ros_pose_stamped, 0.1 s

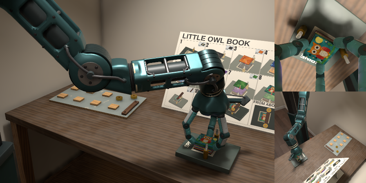R 248 -493 897, 0 0 -100, -92 39 0, 54, tips 0 -32 151, 32 18 152, -32 18 152. Base. Camera -461 -374 1330, 92 10 -39, 12 -99 2
pose: {position: {x: 0.2484, y: -0.4933, z: 0.8970}, orientation: {x: 0.550, y: -0.835, z: 0.001, w: 0.002}}
gripper: {position: 0.0537}
thumb: {thumb_x: 0.0000, thumb_y: -0.0325, thumb_z: 0.1512}
index: {index_x: 0.0316, index_y: 0.0182, index_z: 0.1518}
middle: {middle_x: -0.0316, middle_y: 0.0183, middle_z: 0.1518}
base: {forward: 0.0000, left: 0.0000, turn_left: 0.000}

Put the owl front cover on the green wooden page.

pose: {position: {x: 0.2485, y: -0.4934, z: 0.8972}, orientation: {x: 0.551, y: -0.835, z: 0.001, w: 0.002}}
gripper: {position: 0.0510}
thumb: {thumb_x: 0.0000, thumb_y: -0.0320, thumb_z: 0.1514}
index: {index_x: 0.0311, index_y: 0.0177, index_z: 0.1518}
middle: {middle_x: -0.0312, middle_y: 0.0178, middle_z: 0.1518}
base: {forward: -0.0001, left: 0.0000, turn_left: 0.000}
